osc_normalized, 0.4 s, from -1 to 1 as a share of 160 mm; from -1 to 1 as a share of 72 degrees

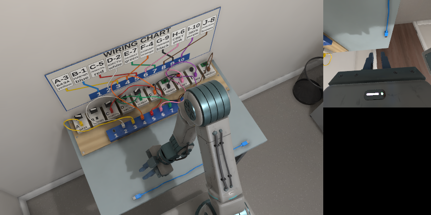R 341 152 132, 0 67 -74, -100 0 0, 22. Base. Camera 41 237 1358, 39 -20 -90, -44 -90 1

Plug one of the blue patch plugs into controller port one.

[-0.249, 0.237, -0.382, 0.141, 0.001, -0.003, 0.60, 0.000, 0.000, 0.000]
